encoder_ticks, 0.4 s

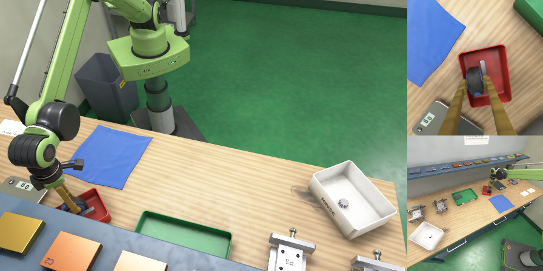R joints 36 53 113 0 89 -132, 790 -543 65, -1 0 -100, 99 11 -1, 37. Torso joints 265. Camera 1351 -375 837, -59 30 -75, 48 88 -2
2459,2646,3339,2049,3065,540,37,265

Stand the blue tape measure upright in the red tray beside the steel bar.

2460,2644,3335,2051,3065,540,48,265
